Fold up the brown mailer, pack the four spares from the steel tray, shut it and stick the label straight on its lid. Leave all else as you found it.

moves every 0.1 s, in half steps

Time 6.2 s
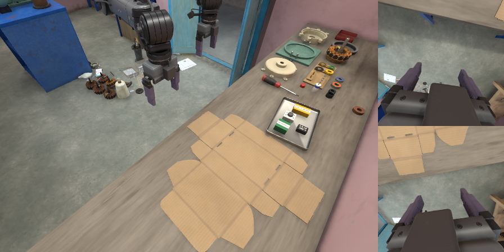C550 R485604373500600500433500425094e435556448 L526615466500600500434500425094e503562554

hold
B500497500
B502491500
B504481500
B506471500
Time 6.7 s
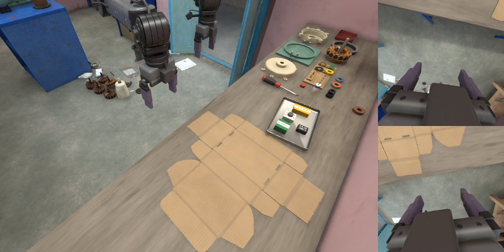C550 R483604368500600500433500425094e433556444 L524615462500600500434500425094e501562550

B507463499
B508455499
B509448500
B511443500
B512439499
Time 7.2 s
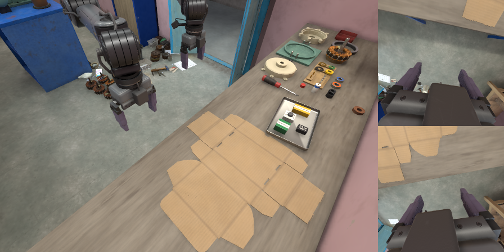C550 R468604344500600500433500426094e420556422 L509615437500600500433500425094e487562528

B512436499
B512434499
B513433500
B513434500
B512436499
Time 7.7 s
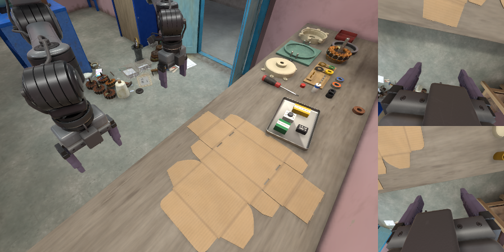C550 R448604312500600500433500426094e400556390 L489615405500600500433500426094e468562496

B511441499
B510446500
B509452500
B507459499
B506467499
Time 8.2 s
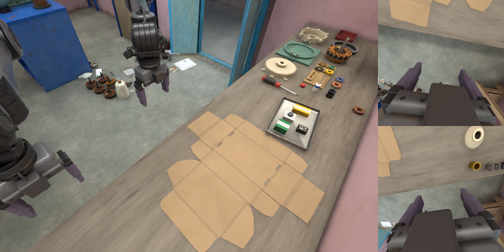C550 R433604288500600500433500426094e385556365 L474615381500600500433500426094e453562471

B505476500
B503485500
hold
hold
hold
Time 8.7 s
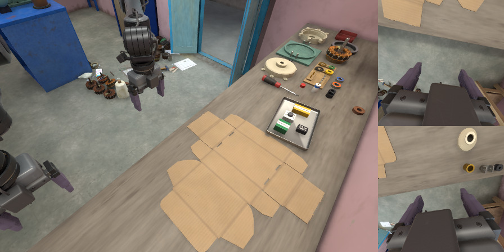C550 R431604284500600500433500426094e381556359 L472615377500600500433500426094e449562465

hold
hold
hold
hold
hold
R500508500e500510500 L500510500e500510500
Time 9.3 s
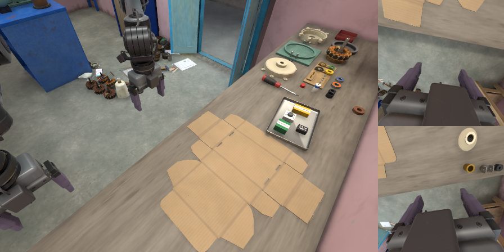C550 R430604284500600500433500426094e381556359 L472615377500600500433500426094e449562465

R500524500e500524500 L500524500e500524500
R500540500e500536500 L500540500e500536500
R500550500e501540501 L500550500e500540500
R500548500e501542501 L500548500e500540500
R500542500e500540500 L500540500e500540500
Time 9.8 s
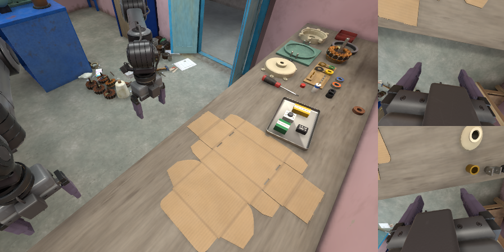C550 R430615284500600500433500426094e381565359 L472626377500600500433500426094e449571465

R500540500e500540500 L500538500e500540500
R500538500e500540500 L500538500e500540500
R500538500e500540500 L500538500e500540500
R500530500e499540499 L500530500e500540500
R500514500e499528499 L500514500e500528500
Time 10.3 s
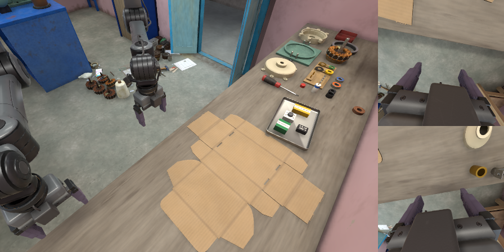C550 R430625284500600500433500426094e381577359 L472636377500600500433500426094e449582465

hold
hold
R500502500
hold
R503502503500498500487 L503502500500502500487
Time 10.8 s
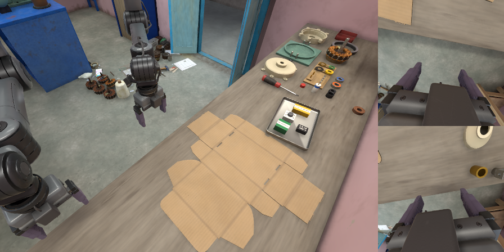C550 R430625284500600500433500426094e381578359 L472636377500600500433500426094e449584465

R529508516494482500500 L528506492499526496500
R566518534489460500474 L561508483497554489474
R587524547486448500500 L584510481496570484500
R589526547486444500461 L587510481496574484466
R585526546486444500500 L581510478496572484500
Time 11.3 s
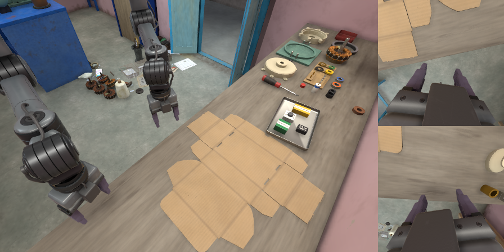C550 R447630293502600490464492407067e383579362 L488638373509599496406507466061e458582462

R585524546487446498476 L580510476496572484482
R587524547487446498500 L584510478496574484500
R589524547486446497487 L584510481496574484487
R588524546484444498500 L583510479496572484500
R587524547486444500487 L580510476495572486487
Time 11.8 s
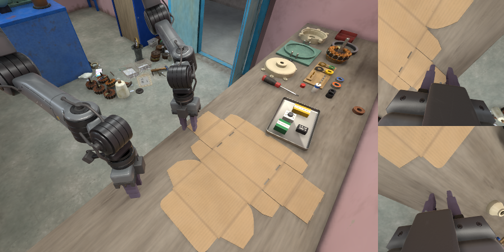C550 R471637306510597480515479403030e387577362 L510641367517597483408522534030e476577460

R587524547487446498500 L581510478495572486500
R588524546487446498490 L583510479496572484490
R587524547486444497500 L583510479496574484500
R584526544486446497495 L580512479497572486495
R564538535489460500500 L564526483497556489500
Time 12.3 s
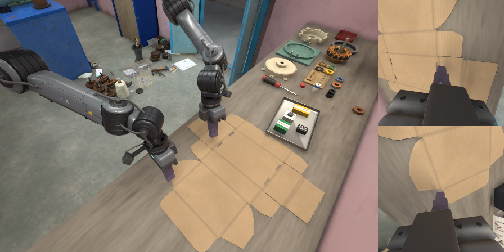C550 R495644319523594476560467428000e398572358 L533645362513594469455533583000e495564454

R541546519494474500500 L540542487496536493500
R515536510497488500500 L516534493499520496500
L501514499
L500502500
hold
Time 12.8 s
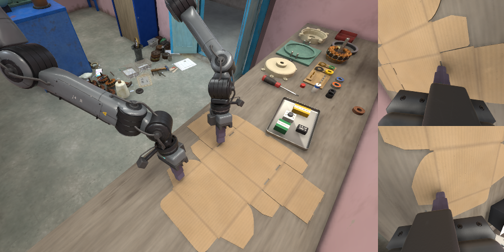C550 R500651322526593475568464436000e404568358 L539651360511593466472536589000e498559448

R500502500
R501510499 L499508499
R500518500 L499520501
R497522503 L497524503
R491522505500498500500 L491522505
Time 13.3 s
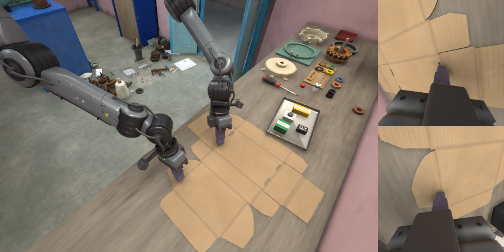C550 R500654322526593475568464436000e406567358 L539654360511593466472536589000e497559446

R484518498500496500500 L479518504500498500500
R472516491501494501500 L459518503500494500500
R457516478501488501500 L432518501500488503500
R443516469500484503500e459516486 L414518499501486504500
R440518466500484503500 L405518496501484504500
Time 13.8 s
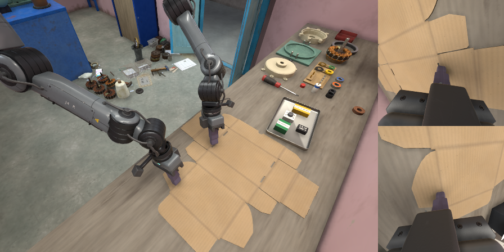C550 R496654318529593478573463443000e399570356 L530654360515593466465537586000e493565453

R444518465500484503500 L411520497501484504500
R447518465500484503500 L411520497501484504500
R449518463500482503500 L411518494503482503500
R451518464500482503500 L411518491503480503500
R457518464501480504500 L414518491501480504500
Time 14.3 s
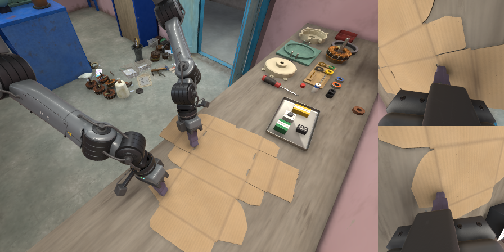C550 R486654309533593483582463456000e390571350 L511654357521593470450537578000e484572456

R461518462501480504500 L417518488501480504500
R466516461500480503500 L415518487500480503500
R468516461498478504500 L415518484500478503500
R474518461498478504500 L417518483501476504500
R481518466500480503500 L431518483503480503500
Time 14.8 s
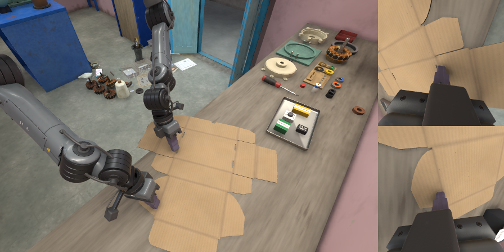C550 R482654299535593491590464475000e392565342 L493654352527593474434537565000e475575452

R486516474499486501500 L448518486503486503500
R489516486499492501500 L465516495501492504500
hold
hold
hold
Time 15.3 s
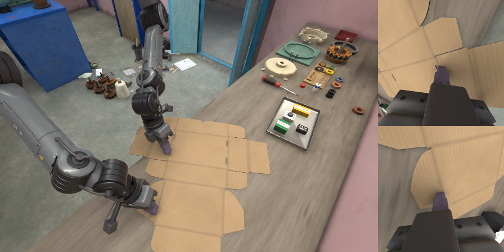C550 R481654296536593494591463483000e395562339 L488654349528593477429537560000e472574448

R494500500 L499492501
R500486503 L516470499501504501500
R507474507499504501500 L558464508500510500500
R517466515500508500500 L597474523500518500500
R518476536500518500500 L615488537500524500500
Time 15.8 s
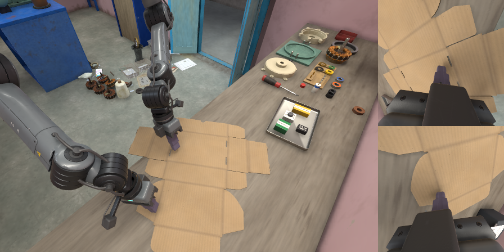C550 R483649297535593492591464479000e393563340 L499648351526593475434536566000e477574452

R509490558500528500500 L614494538499528501500
R504496568500534500500 L612496542500528503500
R507494568500534500500 L614496541500526500500
R510492565500534500500 L617494535500526500500
R507496565500534500500 L618494537500528500500
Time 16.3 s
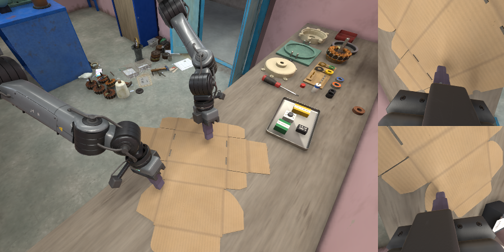C550 R485646314531593482581464453000e386573351 L530647362518593469453536580000e491569458

R507500565500532500500 L617494538500528500500
R507504560500530500500 L609498536500526500500
R505518537500520500500 L586516529500520500500
R502532517500510500500 L560534520500512500500e517456442
R497526503 L530530508500506500500e502472453
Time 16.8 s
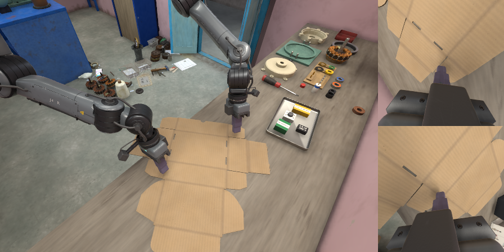C550 R486650327526593476568464436000e386576357 L557649371511593466471536589000e503555448

R497510500 L506514503e498490480
L501504504501500499500e499500499
hold
L500502500
R500508500 L500510497
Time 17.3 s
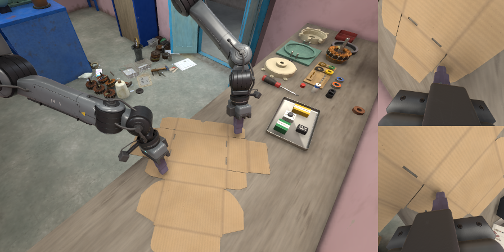C550 R486651327526593476568464436000e386576357 L557651372511593466472536589000e503553446

R500520500 L500520500
R499524501 L496522501
R493522504 L494522508
R487520501500496500500 L488516514499496499500
R482520495501492501500 L468518525500492500500e498554576
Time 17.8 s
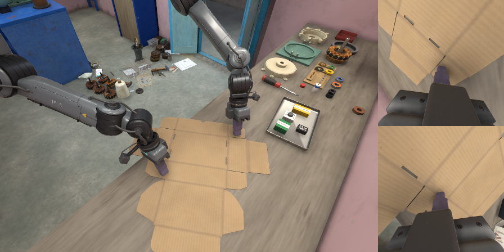C550 R486654327527593476569464437000e386575357 L557654372512593465471537588000e502553445

R475520485500488503500 L444520540503488503500
R469520479500482503500 L425522549504484504500
R469520477500480503500 L415522550504480504500
R472520477498480504500e495496489 L415522548503478503500
R481520477498480504500 L420522546503478503500
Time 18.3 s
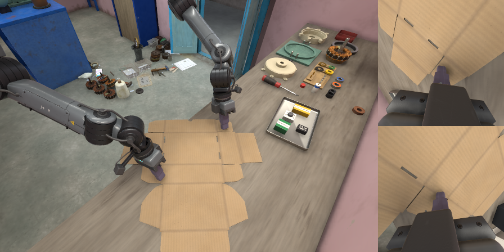C550 R483654322532593481578463449000e383575354 L544653380519592467457538582000e497567470

R484520477498478504500 L417522546504478504500
R489520474500476503500 L414522543504478504500
R493520476500476503500 L414522540504478504500
R501520477499476501500 L414522538504476504500
R509520478499474501500 L413522536504474504500
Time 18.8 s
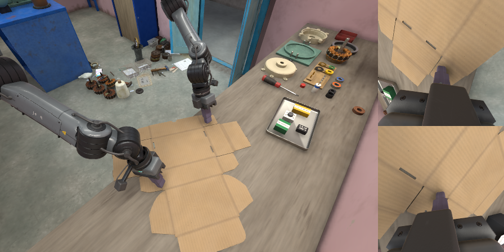C550 R485654316535593489588463469000e387571348 L527653389526592472439538569000e487574485

R510520482497478503500 L419522531503478506500
R510520490498482504500 L437522524503482506500
R504520496500490503500 L454522519504490504500
R497520500
L478520512
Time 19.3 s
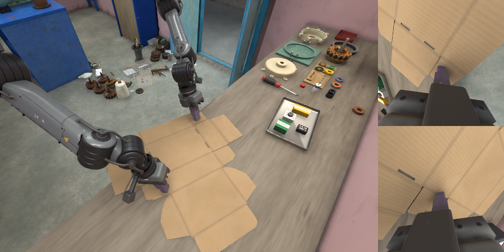C550 R489654313535593494592464482000e394566345 L516654392529592476429538560000e482576489

hold
R493518504
R497506503 L491504505
R499488501 L503484497
R489474505499508499500 L527472477503506503500
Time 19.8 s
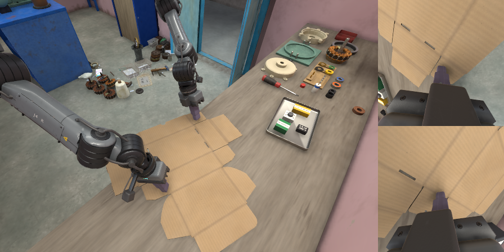C550 R488652313535594493592465481000e394566345 L517652392527593477430536561000e482577488

R474466508499520499500 L553466455500514500500
R450474514500532500500 L569474439500524500500
R430484525500538500500 L575484434501530501500
R419492531500542500500 L578488428500532500500
R419494528500544500500 L579490427499532501500
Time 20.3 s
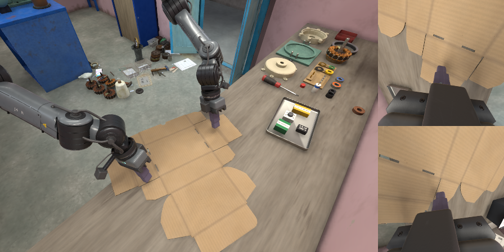C550 R471646319531593482580464453000e374575350 L537646374521593471447536577000e492571469

R437510521500536500500 L568508438500526500500
R463532510500522500500 L548530457500518500500
R483532505 L525532479500510500500
R494516503500502500500 L509516495
hold
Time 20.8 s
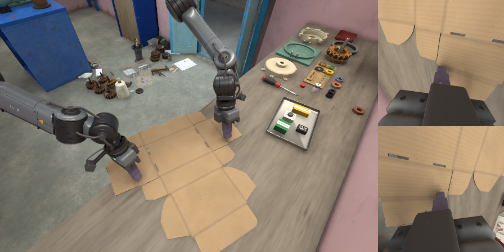C550 R464651321528593478573464442000e365577353 L546651366516593468456536583000e498561451

hold
hold
R500500500
R500504500 L500504503
R500514500 L500514503
R499522501 L499522501
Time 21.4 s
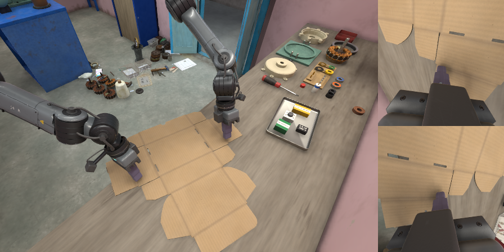C550 R464652321528593478573464442000e365577353 L546652366517593468456536583000e497561451

R496522504 L496524501
R496520501 L493520510500498500500
R506520492501494501500 L487520524500494500500
R519520476501486501500 L482520539503486500500
R532520464500478500500e546490481 L475522555504480502500
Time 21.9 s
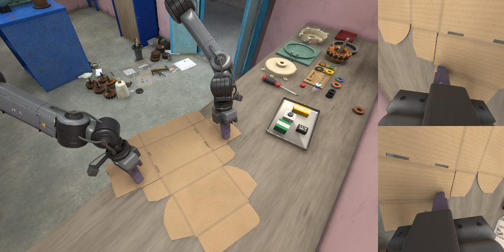C550 R466654319529593479576464445000e368576352 L545653368520593468452538579000e496564456

R539520463500474500500 L470522559503476503500
R542522463500474500500 L468522559504474504500
R496502507500500500510 L502502496500506500500
R496502507500500500505
hold
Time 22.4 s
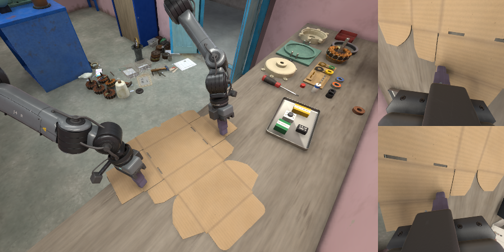C550 R469653316530593481579464450000e371576351 L544653372522592468448539576000e495567461

hold
hold
R517492492500502500500 L497502503501502501500
R540482481501504501500 L496502501504502502500
R559484472500506500500 L499502501504502502500
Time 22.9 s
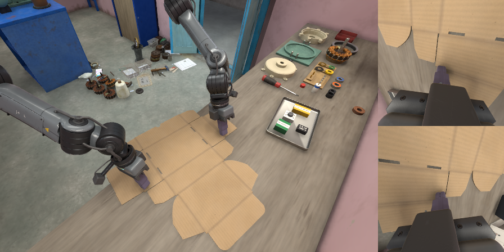C550 R473652314530594481578465449000e376575350 L543654372521593469448538577000e495567461

R559496466500508500500 L500502500
R546512473500508500500 L500502500501502501500
R536522482500506500500 L499502501503502503500
R516524493 L497510503
R501520501 L494516506
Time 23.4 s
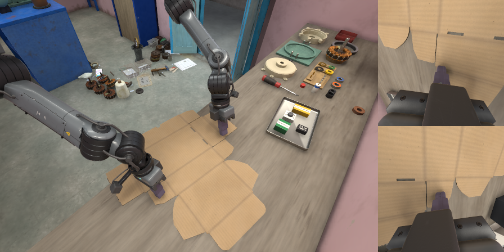C550 R485654308528594479575465445000e391569348 L544654372519594471449535578000e495566459

R501520501500498500500 L490516512500498500500
R509518497500496500500 L488516520500496500500
R517518495500494500500 L487516524503494500500
R517518498501492499500 L485518525504492502500
R510518502 L488518522
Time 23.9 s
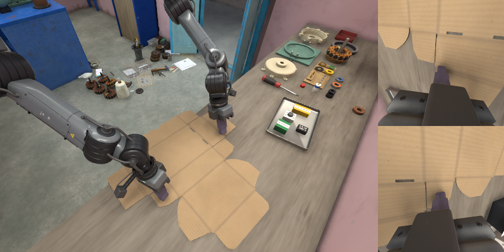C550 R488654306529594480578465448000e396567347 L543654373522593470445537575000e494568463

hold
R498518507
L491516517
hold
R498518507 L491516517
R508518503500496500500 L488516522504494502500
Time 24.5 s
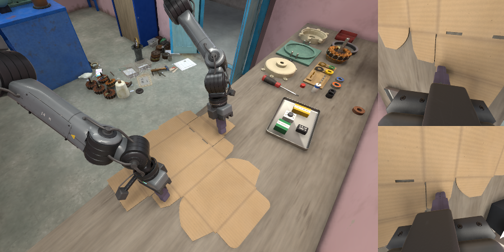C550 R489654306529594481579465449000e397566347 L542654374522593470444537574000e494568463

R520518500500490500500 L485516528504490502500
R526518498501488499500 L482518531503488503500
R524520499500488497500 L482518531503488503500
R518520502500492497500 L484518527504492502500
R510520504501494499500 L487518524506494503500
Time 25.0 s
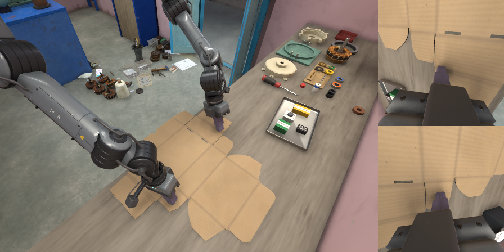C550 R495654303531594484583465457000e408559346 L540653378525593473437537568000e492570468

R504518507 L488518520
hold
R496518510
hold
hold
R494490508 L494494506
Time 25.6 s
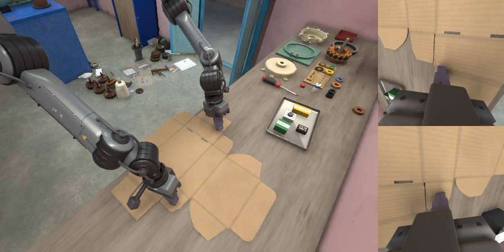C550 R496654303531594484584465458000e411556346 L540654378525593473436537568000e492571468

R488468514501502501500 L496474493503496503515
R471468547504506507500 L487466469496472507500
R456478584507510510500 L476474451490446512534
R444492609510510513500 L459488448487428518500
R441498615511510514500e445552555 L450498451487418521540
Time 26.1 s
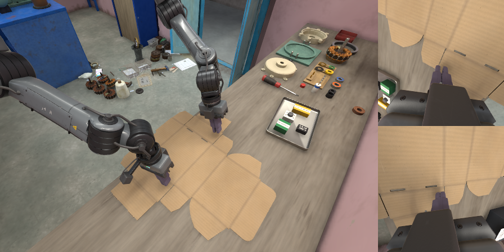C550 R487648320524596487583473452000e394569349 L534648370525594477414532539013e485573461

R445498613510510516500 L452498447487414521540
R444498612510512516500 L452496447487412521540
R444498612511512514500 L450496445485412519531
R444498612511512514500 L450498445485414519536
R445496613510510516500 L453500448485418519500
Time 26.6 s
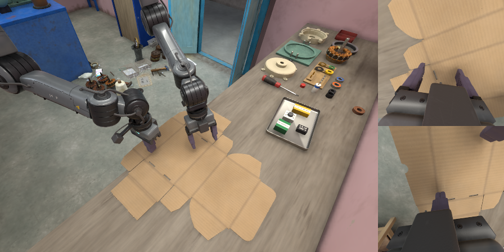C550 R472647350510599495580489441000e383580368 L521647355522596483411513457085e472572444

R447500609510510516500 L459506454487426518509
R455522590508510512500 L471522470493450513500
R469540563505506509500 L485536484496474507500
R484530532 L494534494499490501500
L496524501
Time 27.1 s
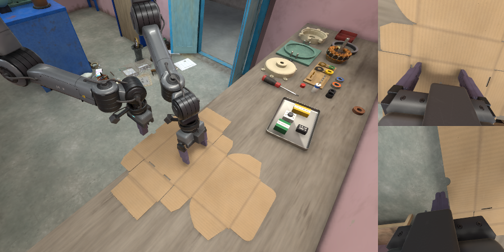C550 R462652371500600500576500436000e377583380 L514653348518597485435501424094e467566431

L494520503
L494524506500500500500
L493526507
hold
hold
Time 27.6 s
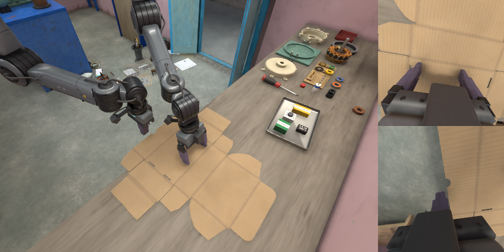C550 R462652371500600500577500436000e377583380 L514654347518597485435500424094e467566431

hold
hold
hold
R494500500
R492500500
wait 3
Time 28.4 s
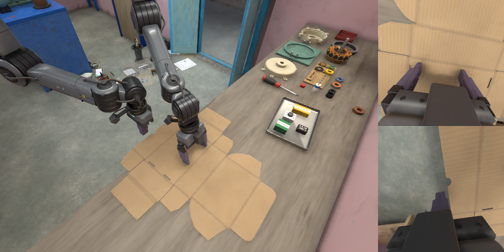C550 R461652371500600500577500436000e377583380 L514654347518597485435500424094e467566431

R500516497 L491524508
R503530494 L487524510
R504522490
R506506492
hold
